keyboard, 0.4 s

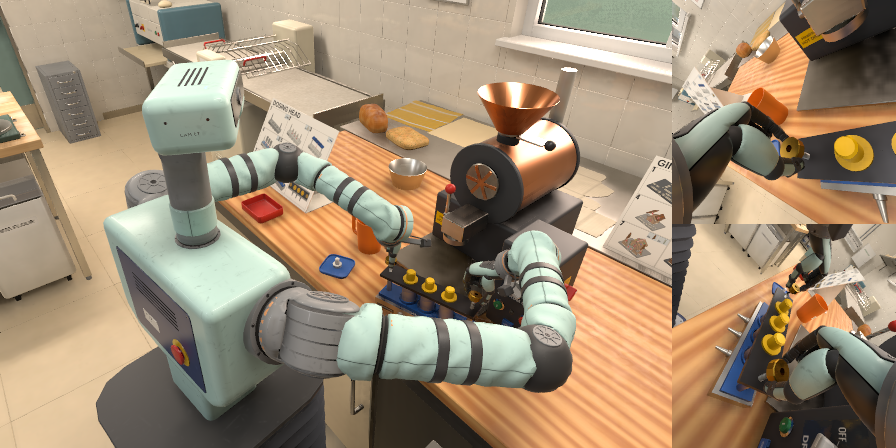R 308 725 753, 0 100 0, -60 0 80, 14, tips 13 21 105, 12 58 105, 6 37 54. L 129 724 887, -1 100 0, -5 0 -100, 14, tips 13 -21 105, 12 -58 105, 6 -38 53. Base. Camera 870, -1 57 82, 100 1 0

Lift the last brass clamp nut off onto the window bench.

R> d13 r5 s18 e15 x14 index 1 0 -1 L> a31 f18 w19 e10 x14
